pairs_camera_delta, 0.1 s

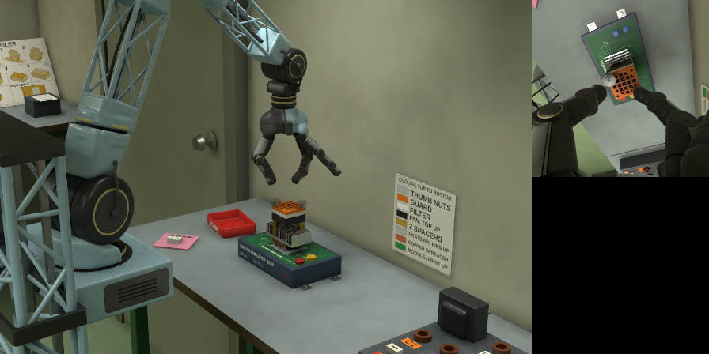R 44 -3 2101, 1 95 32, 98 -7 17, 38, tips 0 -32 176, 30 125 157, 0 29 178, -30 125 157. Camera 896, 0 -95 -32

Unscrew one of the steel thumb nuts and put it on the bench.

position x=-3 y=+4 z=+0 rotation rx=+0.1 ry=+20.4 rz=+6.8 grip=+1 thumb thumb_x=+0 thumb_y=+0 thumb_z=+0 index index_x=+0 index_y=+1 index_z=+0 middle middle_x=+0 middle_y=+0 middle_z=+0 ring ring_x=+0 ring_y=+1 ring_z=+0
